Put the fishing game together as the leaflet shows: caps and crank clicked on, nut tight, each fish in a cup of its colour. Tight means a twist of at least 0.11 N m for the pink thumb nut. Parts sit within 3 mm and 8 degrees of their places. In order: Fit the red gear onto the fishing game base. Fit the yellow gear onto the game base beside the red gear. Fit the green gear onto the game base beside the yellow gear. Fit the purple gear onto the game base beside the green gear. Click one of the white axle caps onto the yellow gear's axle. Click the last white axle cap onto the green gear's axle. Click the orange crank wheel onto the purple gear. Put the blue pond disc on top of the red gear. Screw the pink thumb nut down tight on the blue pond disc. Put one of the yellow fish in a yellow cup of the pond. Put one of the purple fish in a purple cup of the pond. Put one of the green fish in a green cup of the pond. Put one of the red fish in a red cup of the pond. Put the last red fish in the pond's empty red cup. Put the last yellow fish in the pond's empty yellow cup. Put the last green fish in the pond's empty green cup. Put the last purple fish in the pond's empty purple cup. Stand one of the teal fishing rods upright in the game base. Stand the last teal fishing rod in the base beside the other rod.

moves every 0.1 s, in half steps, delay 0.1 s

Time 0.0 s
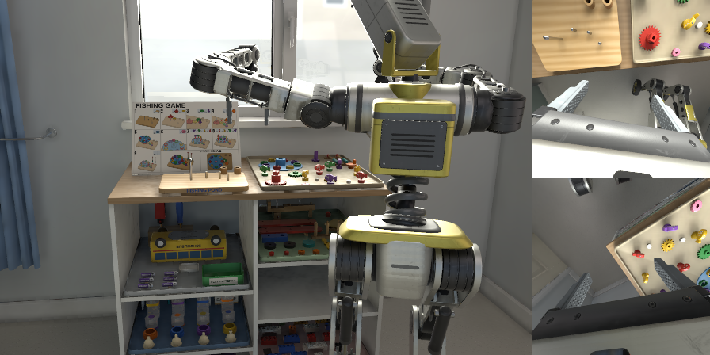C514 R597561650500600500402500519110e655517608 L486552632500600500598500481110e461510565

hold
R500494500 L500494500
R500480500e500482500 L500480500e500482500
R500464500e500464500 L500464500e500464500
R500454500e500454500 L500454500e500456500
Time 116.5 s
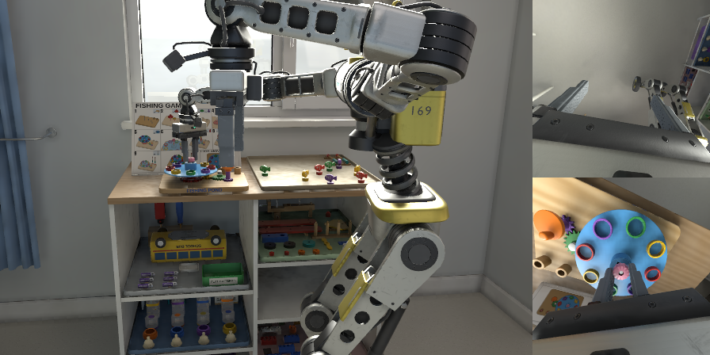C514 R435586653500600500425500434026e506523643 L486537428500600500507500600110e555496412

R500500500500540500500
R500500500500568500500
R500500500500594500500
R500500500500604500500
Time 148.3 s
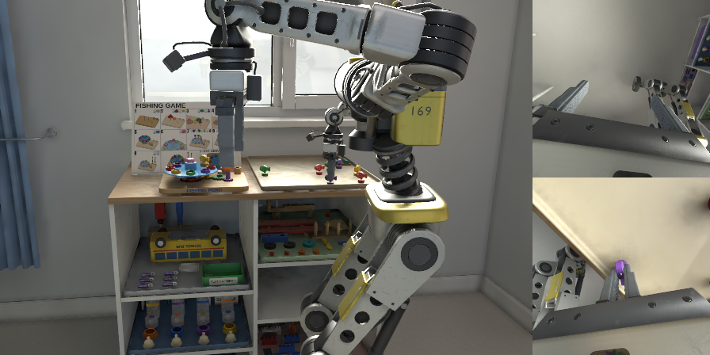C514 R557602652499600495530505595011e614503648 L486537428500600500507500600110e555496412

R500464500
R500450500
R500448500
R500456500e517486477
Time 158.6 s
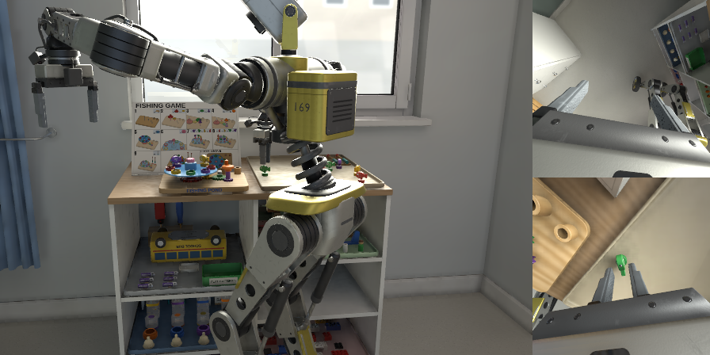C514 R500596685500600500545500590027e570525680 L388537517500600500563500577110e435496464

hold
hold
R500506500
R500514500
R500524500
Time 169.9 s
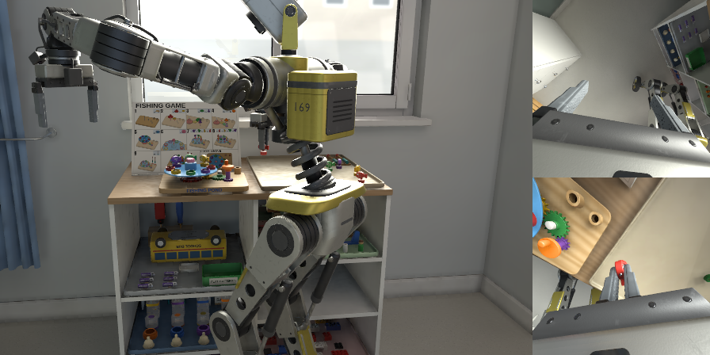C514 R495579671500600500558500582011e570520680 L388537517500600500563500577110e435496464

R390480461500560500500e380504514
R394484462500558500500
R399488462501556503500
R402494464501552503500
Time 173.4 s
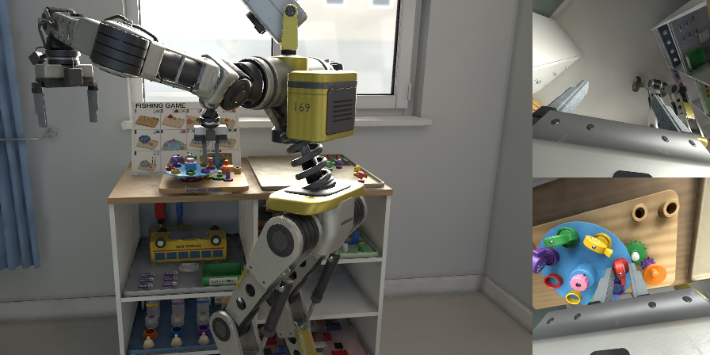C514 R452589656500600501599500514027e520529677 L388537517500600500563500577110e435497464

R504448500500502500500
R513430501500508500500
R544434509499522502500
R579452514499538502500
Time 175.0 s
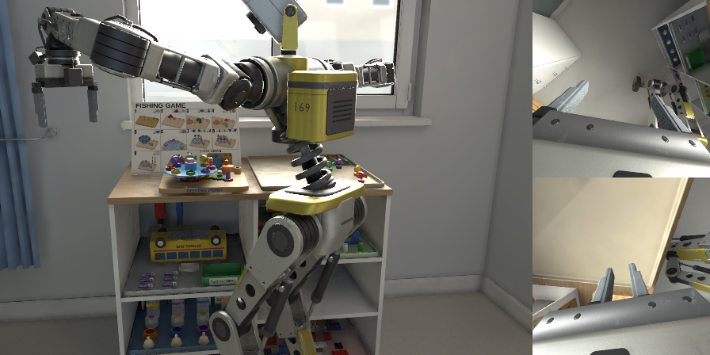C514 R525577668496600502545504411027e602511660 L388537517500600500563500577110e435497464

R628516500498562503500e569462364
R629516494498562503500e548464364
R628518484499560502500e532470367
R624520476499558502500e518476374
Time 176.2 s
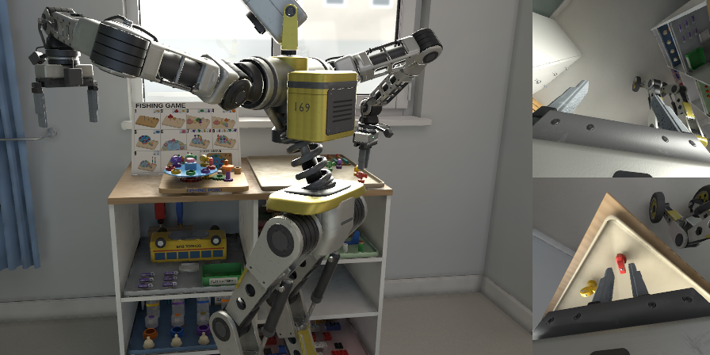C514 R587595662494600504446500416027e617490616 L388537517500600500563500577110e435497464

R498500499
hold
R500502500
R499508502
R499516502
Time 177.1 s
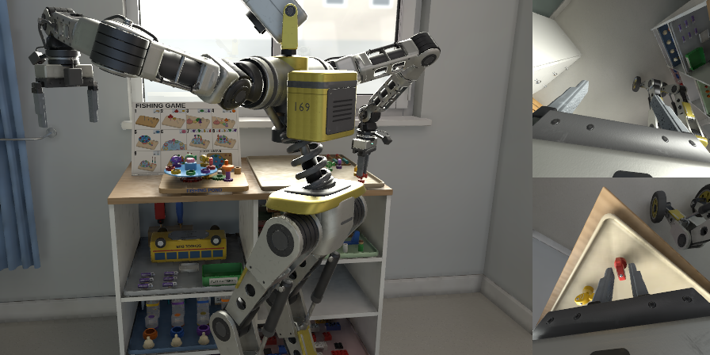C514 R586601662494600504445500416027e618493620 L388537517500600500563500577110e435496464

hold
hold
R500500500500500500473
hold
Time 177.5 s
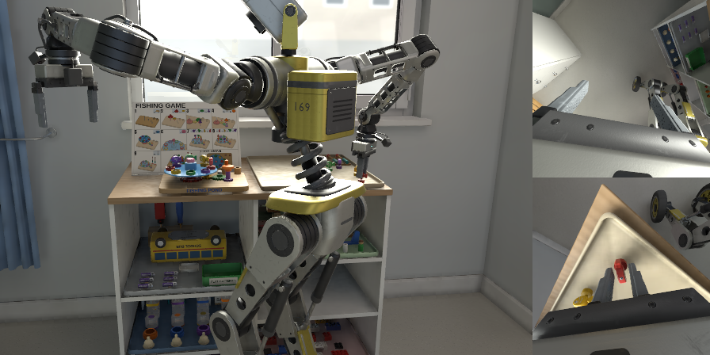C514 R586602662494600504446500416027e618494621 L388537517500600500563500577110e435496464

hold
hold
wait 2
R500488500
R496472500501498498500
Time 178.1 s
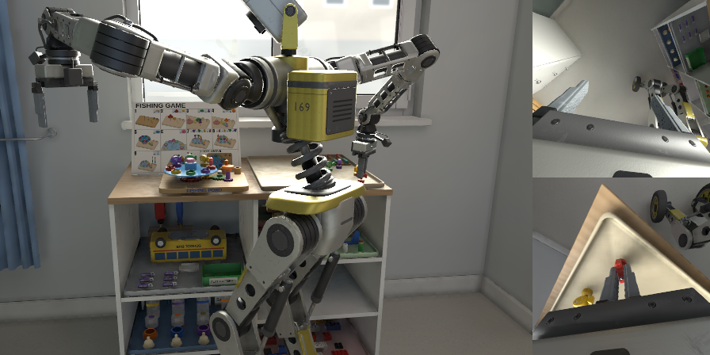C514 R586602662494600504446500416011e618494621 L388537517500600500563500577110e435496464

R470458502501488498500
R441452508500478500500
R413456514499466497500
R391466519499458497500e490520569
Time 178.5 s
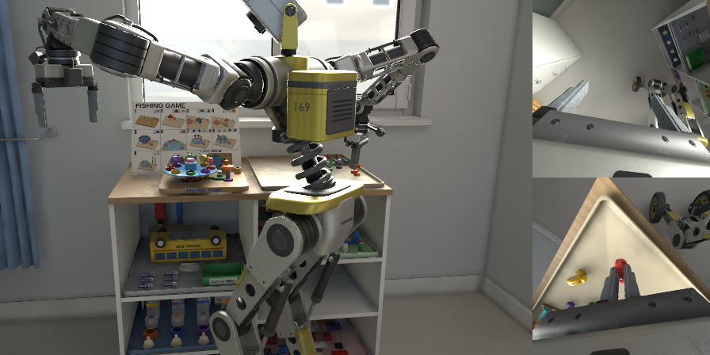C514 R577593664495600504456501410011e617490621 L388537517500600500563500577110e435496464

R378476520499454497500e488538590
R373480517501452498500
R370482511501450498500
R369482505498448499500
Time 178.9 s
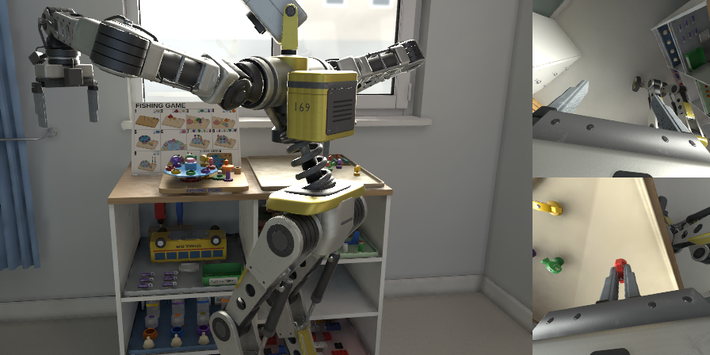C514 R550587667496600502490502400011e613497640 L388537517500600500563500577110e435497464

R368482500498450499500
R368482495500450500500
R369482491500448500500
R369482486498448499500
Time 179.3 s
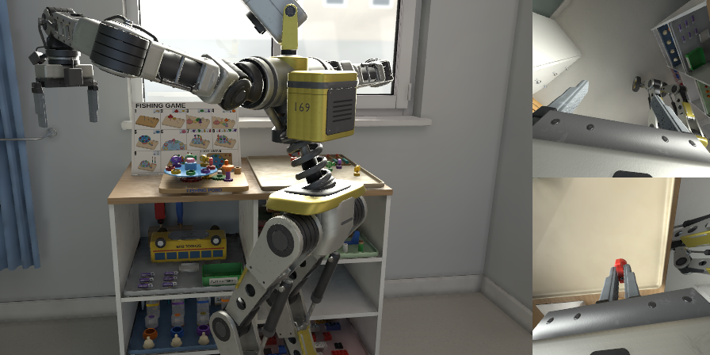C514 R522583667497600500529501404011e597511665 L388537517500600500563500577110e435497464

R369482483498450499500
R369482483500450500500e360540554
R370482482499450502500
R369480479499450502500
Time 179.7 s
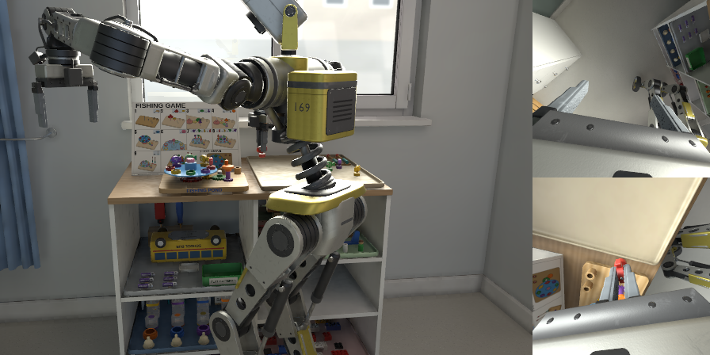C514 R493579663499600498563499423011e568524680 L388537517500600500563500577110e435497464

R370482477499450502500
R373484477499450502500
R376486476499450502500
R379488478499452502500
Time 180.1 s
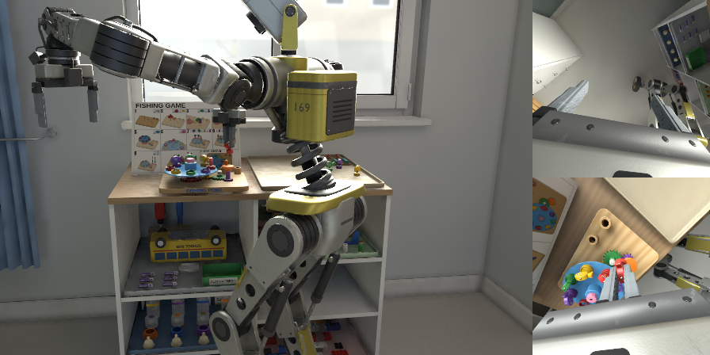C514 R465575658500600496588498452011e537527682 L388537517500600500563500577110e435497464

R381490479499454502500
R384492481498454503500
R389498482498456503500
R395506483498460503500
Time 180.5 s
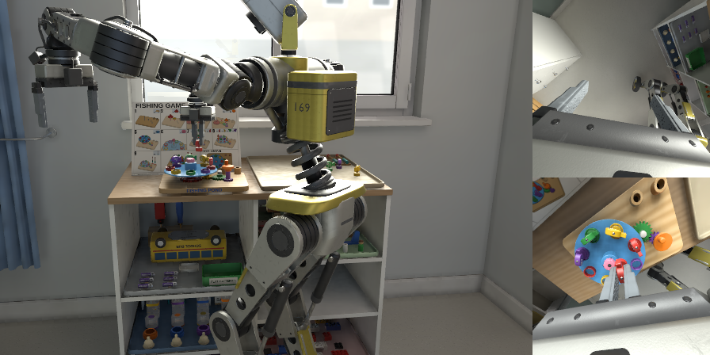C514 R439573654501600494599498486011e511526674 L388537517500600500563500577110e435497464

R401516485498462503500
R413528488500466504500
R443544493501478503500
R475554498501492503500
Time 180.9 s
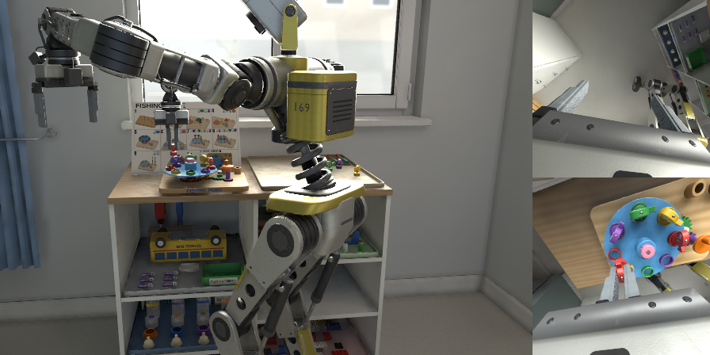C514 R419577650502600493599499513011e492524658 L388537517500600500563500577110e435497464

R493548503501498503500
R501530503
R500514500
hold
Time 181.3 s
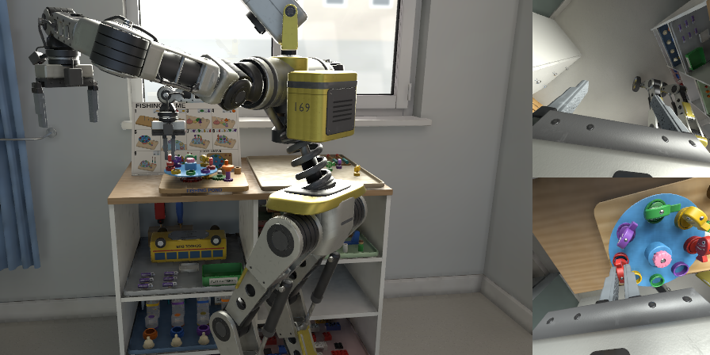C514 R417585650501600493599500515011e489527654 L388537517500600500563500577110e435497464

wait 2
R501500503
R501502503
R501506503
R502508501
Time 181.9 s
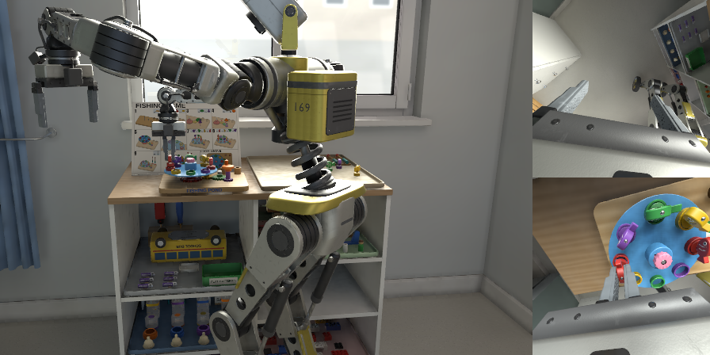C514 R417586650501600493599500515011e489528654 L388537517500600500563500577110e435497464

R500512500
R500514500
R500512500
R500508500
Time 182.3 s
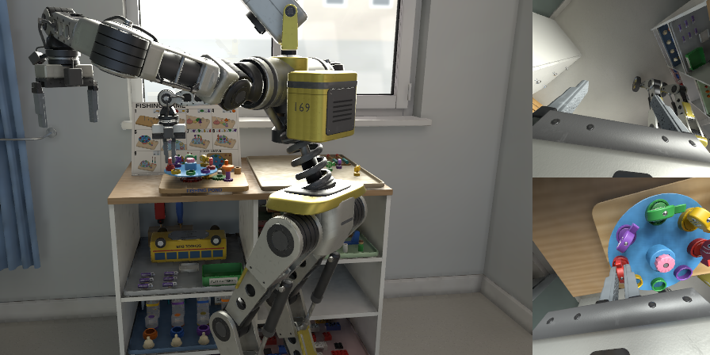C514 R418588650501600493599500515011e489529654 L388537517500600500563500577110e435497464

hold
hold
hold
R500500500500500500516
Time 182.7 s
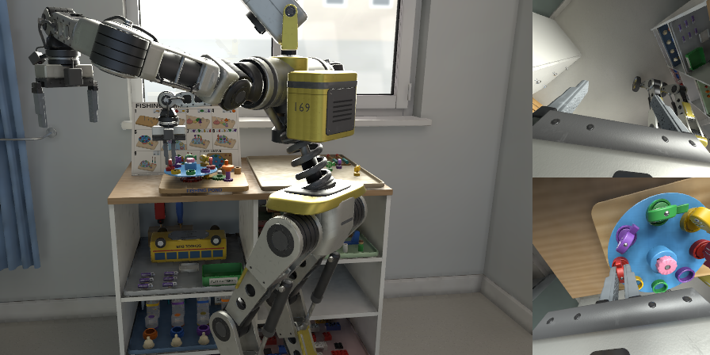C514 R418589650501600493599500515011e489529654 L388537517500600500563500577110e435497464

hold
hold
hold
R500494500
R500480500
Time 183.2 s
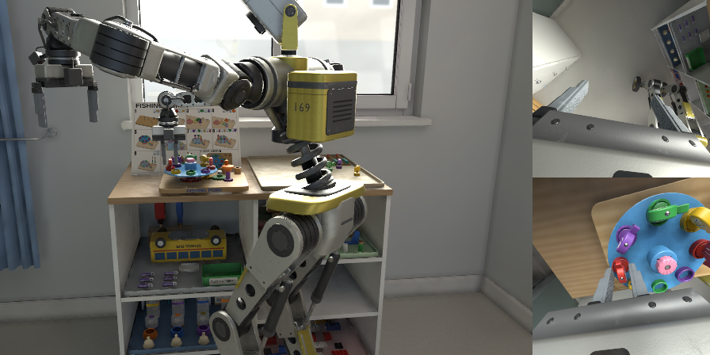C514 R418589650501600493599500515027e489529654 L388537517500600500563500577110e435497464

R504458500
R512434503500502500500
R537432509500506500500
R572448517500508500500
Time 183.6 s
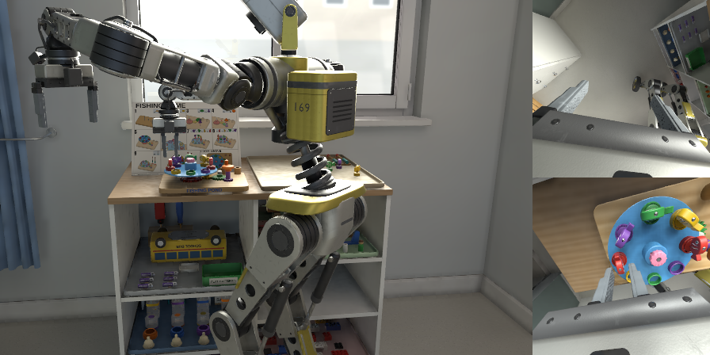C514 R419581650501600493599500514027e490526657 L388537517500600500563500577110e435497464

R601470523500512500500
R614484525499514497500
R619494525499514497500
R621500526501514498500
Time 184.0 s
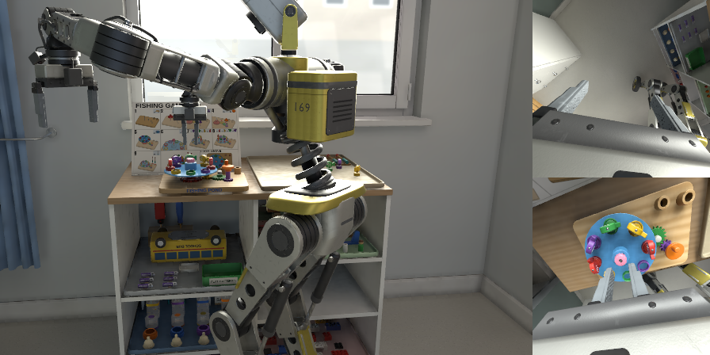C514 R438572655500600494600500506027e509525672 L388537517500600500563500577110e435497464

R623504526501516498500
R625508527499516497500
R627510528499516497500
R631512528499516497500
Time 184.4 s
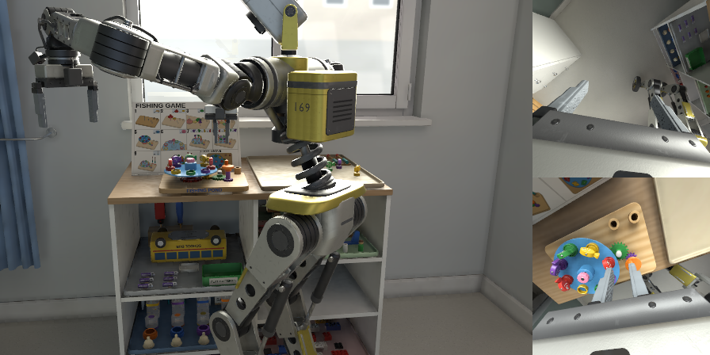C514 R465573661500600495600500495027e534526682 L388537517500600500563500577110e435497464

R633514529502516497500
R633514529502516497500
R634514528501516498500
R634516528501516498500
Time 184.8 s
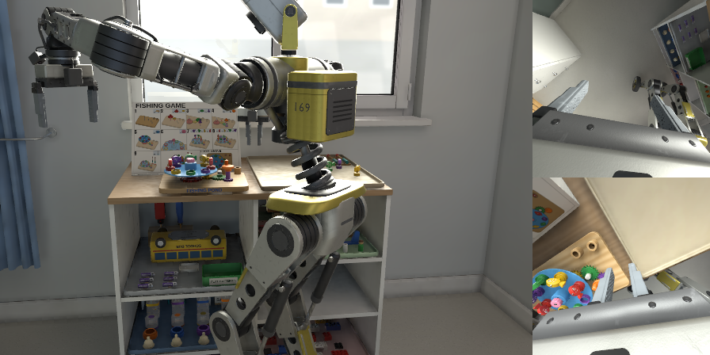C514 R493575667500600497598499482027e564523681 L388537517500600500563500577110e435497464

R633516529501516498500
R633514529501516498500
R634514528501516498500
R634514528501516498500e591448404
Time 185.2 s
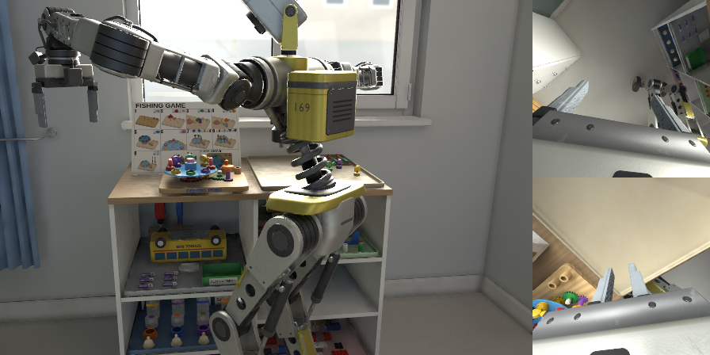C514 R519578673500600498596499472027e594513668 L388537517500600500563500577110e435497464

R633514529501516498500e575456403
R632514531502518501500e557460406
R630516530503516499500e541462417
R627518528501516498500e529474431
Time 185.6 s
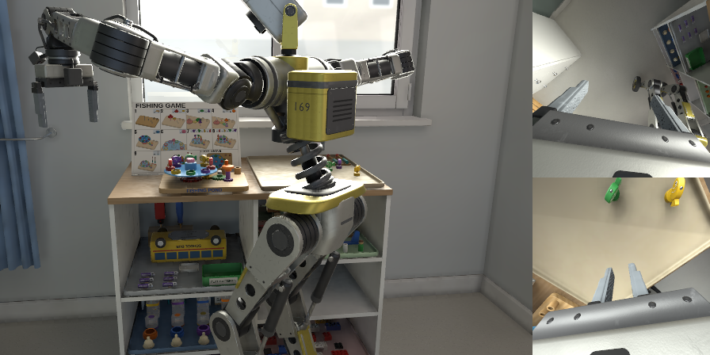C514 R552582680500600499591500459027e611503647 L388537517500600500563500577110e435497464

R619522525501514498500e519484448
R608528523503512499500e513492461
R590534519503512499500e507500478
R566540516500510500500e504506493
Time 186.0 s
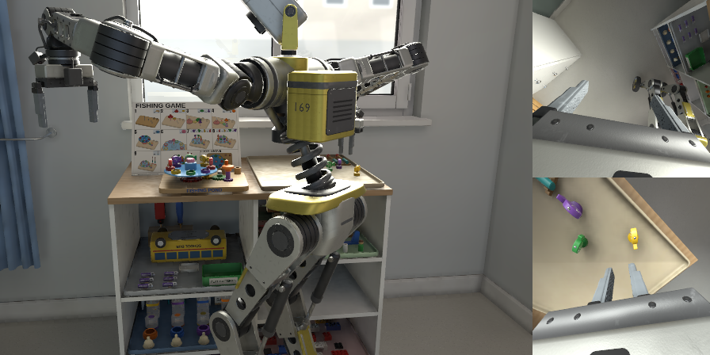C514 R578587686500600500586500449027e616499634 L388537517500600500563500577110e435497464

R541538509e500510507
R516530505e499506509
R502518501501500498500e499508509
Re500504504
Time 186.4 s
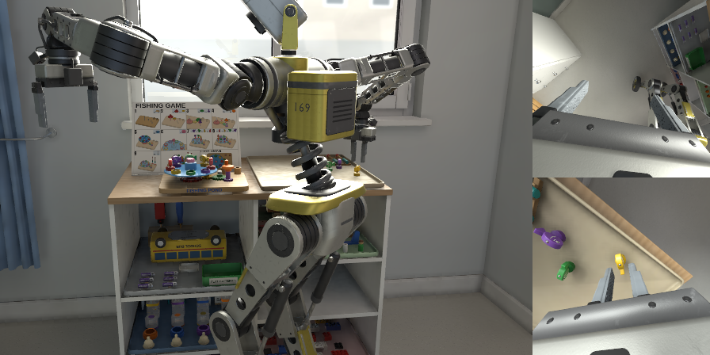C514 R588595688499600500584500446027e616500635 L388537517500600500563500577110e435497464

R500502500
hold
hold
R500506500
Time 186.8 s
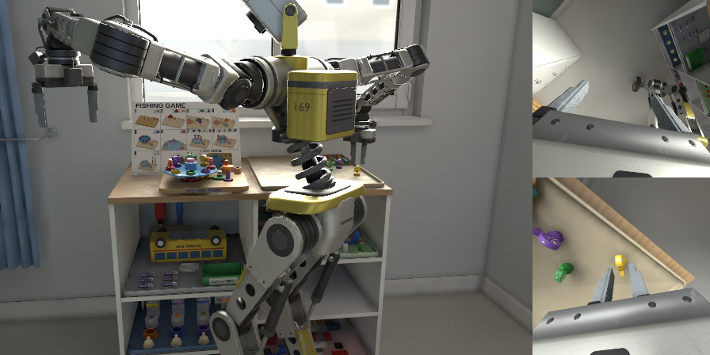C514 R588596688500600500584500445027e616501635 L388537517500600500563500577110e435497464

R500514500
R500524500
R500530500
R499524502
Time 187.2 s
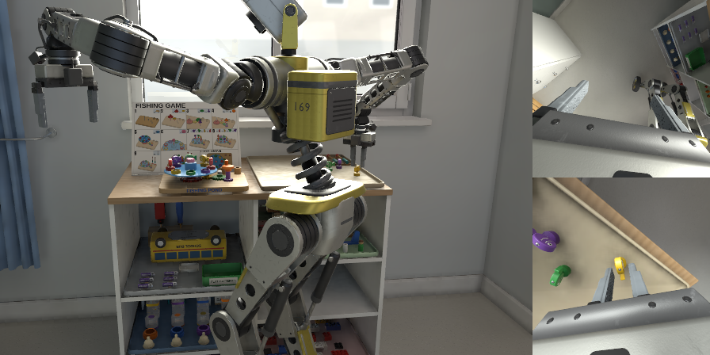C514 R588600688500600500584500445027e615502637 L388537517500600500563500577110e435497464

R500516500
hold
R500502500
hold
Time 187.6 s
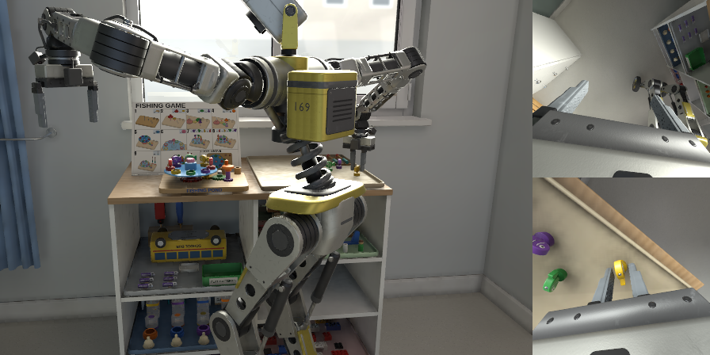C514 R588603688500600500584500445027e615503639 L388537517500600500563500577110e435497464

R500500500500500500473
hold
hold
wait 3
R497488501
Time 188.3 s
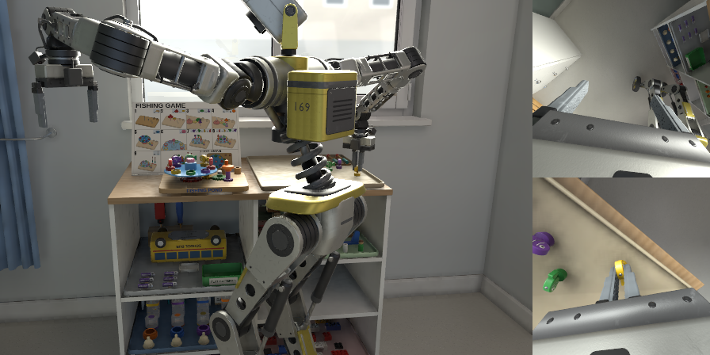C514 R588603688500600500584500445011e615503639 L388537517500600500563500577110e435497464

R491474499500494500500
R470462491500476500500
R444454484500454500500e503492488
R419456475500434500500e496496502
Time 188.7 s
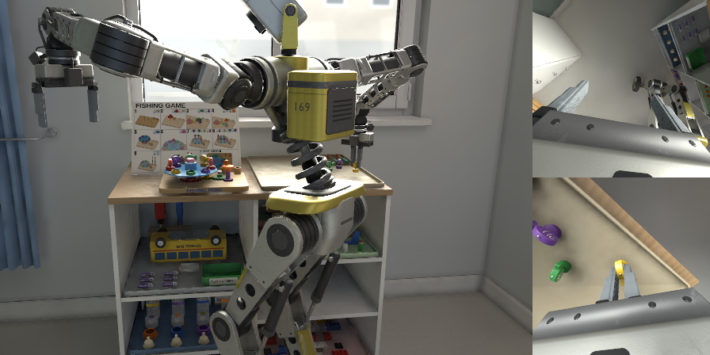C514 R585598687500600500588500452011e615501637 L388537517500600500563500577110e435497464

R399464469500418500500e493500519
R391474467500412500500e488508535
R388480467499410502500e477516552
R386482466497408501500e469520563
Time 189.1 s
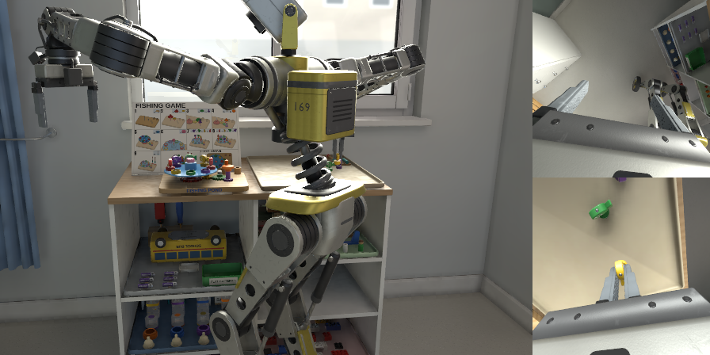C514 R564589681500600501600499509011e614501640 L388537517500600500563500577110e435497464

R386482466500408500500e460530572
R388484467500410500500e452538576
R388484467499410502500
R388484467499410502500
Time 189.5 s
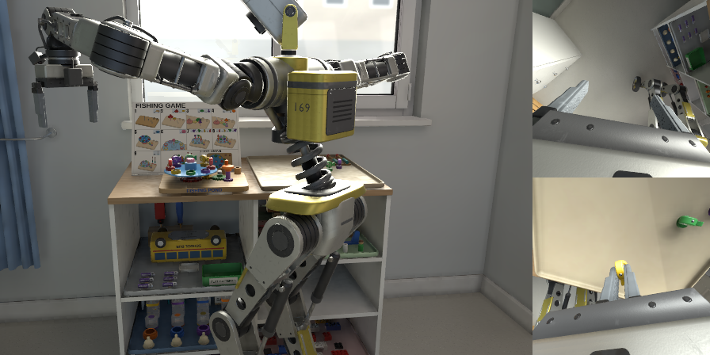C514 R540585674501600501570499571011e605507656 L388537517500600500563500577110e435497464

R388484467500410500500
R386484466500408500500
R386484466499408502500
R388484467499410502500e377534553
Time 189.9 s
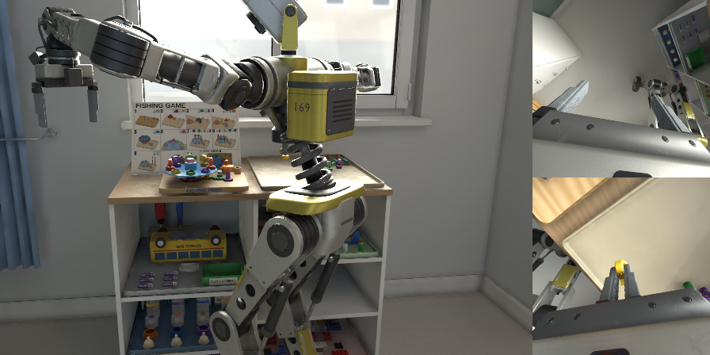C514 R515582666500600501508499600011e586518673 L388537517500600500563500577110e435497464

R388484467500410500500e373524543
R389484466500408500500
R389484466500408500500
R386484466499408502500
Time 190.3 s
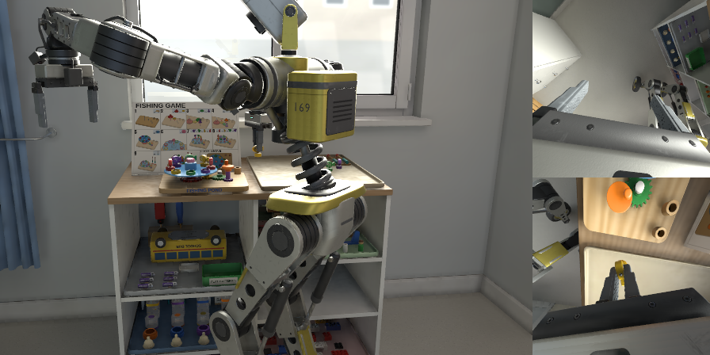C514 R490578659500600500442500581011e558524683 L388537517500600500563500577110e435497464

R386484466499408502500
R389486466500408500500
R389488466502408501500
R388490467501410503500
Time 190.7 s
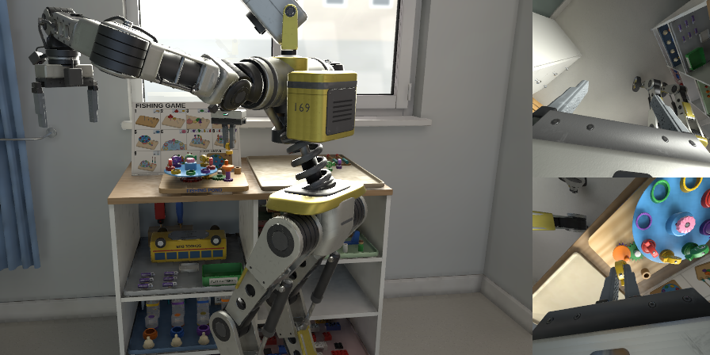C514 R466575651501600500403501524011e530525681 L388537517500600500563500577110e435497464

R390494468499412502500
R394498469499414502500
R400506470501416503500
R408516473501424503500
